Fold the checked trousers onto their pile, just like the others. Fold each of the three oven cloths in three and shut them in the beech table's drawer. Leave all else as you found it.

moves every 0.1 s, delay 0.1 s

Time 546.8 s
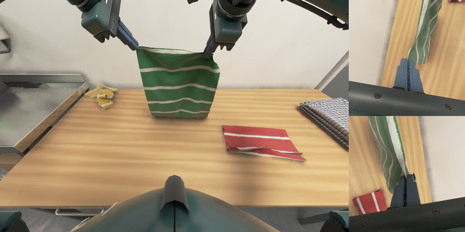C543 R527533350490583555499445584003e598511295 L472525351539577550501554416002e393516288 E500543

R500524467490500500500 L499523466491500501500
R501524468490500500500 L499523466491500501500
R500523468490500500500 L500524467490500500500e490504491
R500523468491500500500 L500524467490500500500
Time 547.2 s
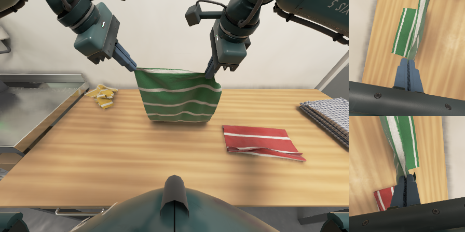C543 R527543336490590543500457590003e601515294 L471535336539583540501543410002e389519285 E500543

R500524468491500500500 L500523467491500500500
R501524469490500500500 L500524467490500500500
R500524469489500499500 L500524468490500500500
R500525469489500499500 L500525467489500500500
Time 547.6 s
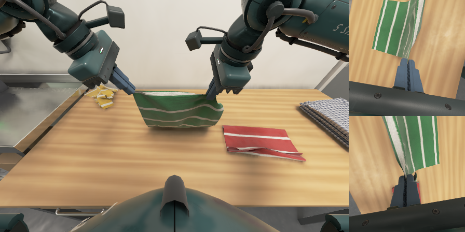C543 R527553323490595530500470595003e604518293 L472546322539588528501530405002e385522281 E500543

R500525468489500500500 L499525467488500500500
R500525468489500500500e505508499 L499525467488500500500
R500525469488500500500e504507499 L500525467489501500500
R500526469488500500500 L500526467489500500500
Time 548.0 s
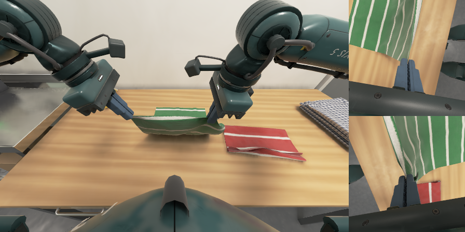C543 R527564309490598515500485599003e606522293 L472557308539591513501514401002e382526279 E500543

R500526470488500500500 L500526468488500500500
R500525470489500500500 L500525469488500500500e495506494
R500524471489500500500 L500524470489500500500
R500520476491499500500 L500520475491500500500
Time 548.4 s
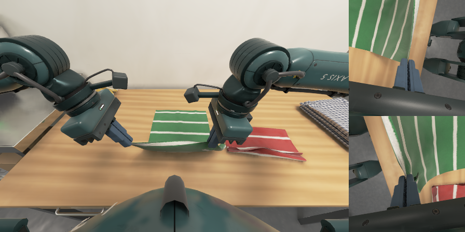C543 R527575296490599498500502600003e607527294 L472568294539592498501498400002e379529276 E500543

R500514484494500500500 L500514483494500500500
R500507492497500500500 L499507492
L500502497499500500500
hold
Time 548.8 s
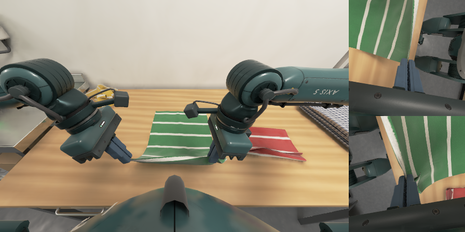C543 R527580290490599490500510600003e607530294 L472573288539592492501491400002e378532275 E500543

hold
hold
hold
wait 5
R501504502 L500505504499501500500
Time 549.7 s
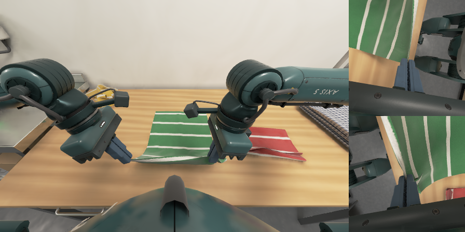C543 R527580290490599490500510600003e607530294 L472573288539592491501490400002e378532275 E500543

R501508505499500501500 L500511509498501500500
R501511508 L501514515497500501500
R501512511500500501500 L502515519497500501500
R502510514499502501500 L502512522498500500500
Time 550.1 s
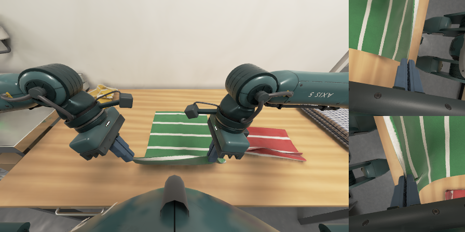C543 R527582292489599490499510599003e608533294 L472576292539591489500488401002e379534277 E500543

R502506517498506500500 L502508525498500500500
R502503520498508499500 L502504526
R502503522498509499500 L502504527498500500500
R502504522497509499500 L502505526498500500500
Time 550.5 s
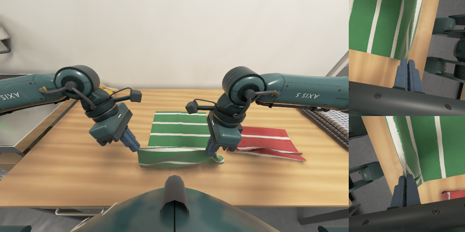C543 R528586299488599488506512599003e608535294 L473580302539591486500485401002e382536282 E500543

R502506520497510499500 L503507525497500500500
R502508519496511498500 L503510524497500500500e512502513
R502509519496511498500 L503512523496500500500
R503511519496511498500 L503513523496500500500
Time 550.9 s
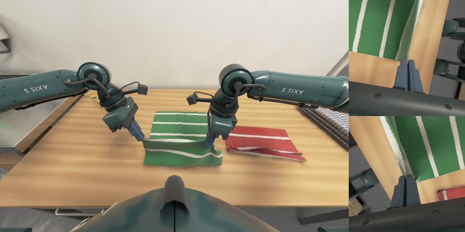C543 R529588308489598485521517596003e607537295 L474583313538591482500480402002e387538287 E500543

R503512519496512498500 L503514522496499500500
R503512519495513498500e495503504 L503514522496499500500
R503511519495513498500e493501505 L504514521495500500500
R504511520495513497500 L505514522495500500500
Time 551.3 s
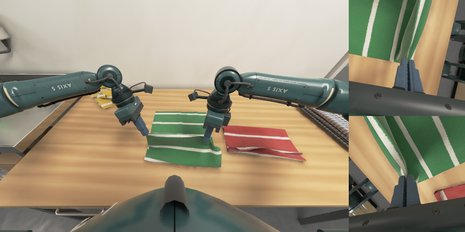C543 R530593316489597481538522590003e605539297 L475589322539589476500474403002e392541293 E500543

R505511520495514497500 L505515522496500500500
R505512520495515496500 L505514521496500500500
R505513520495515496500 L505514520495500500500
R504513520495515496500 L504516520495500500500
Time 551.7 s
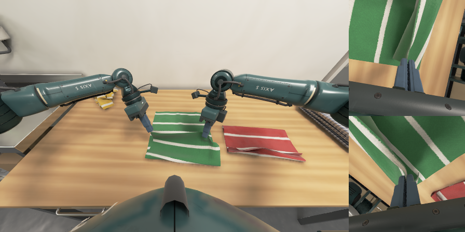C543 R532599324489596475557526578003e602541299 L477596332539587470500467405002e400544299 E500543

R504514520495515496500 L504517520495500500500
R504517519494513496500 L504519519494500500500
R503519516494512496500 L503520516495499500500
R497519508497508497500 L497521508497499500500
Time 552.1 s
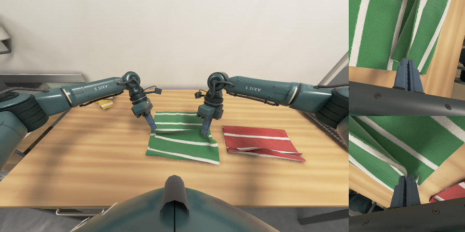C543 R534605333489595470573528562003e597544302 L479603340539584463500460409002e410549304 E500543

R492518500499504499500 L491519500499500500500
R489515495 L488515495
R490511494 L489510494
R494505495 L493505496
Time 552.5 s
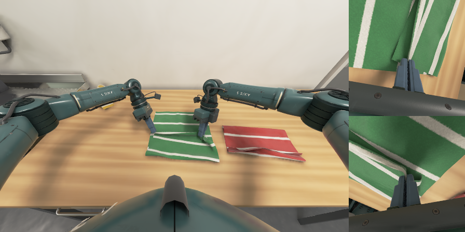C543 R531612334488594467578529555003e593548304 L476611341539583460500457410002e411553304 E500543

R498501498
L499500500
hold
R501499499 L499499500
R501493498500498500500 L499493498
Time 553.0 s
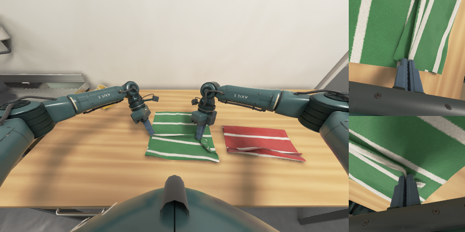C543 R529614333488594468578529555003e592548304 L475613340539583461500457410002e409554303 E500543

R500486496501496501500 L499485495502500500500
R499480492502495501500 L499477492503500500500
R499476488502494502500 L499473489504500501500
R500476487502493502500 L499473487504500501500
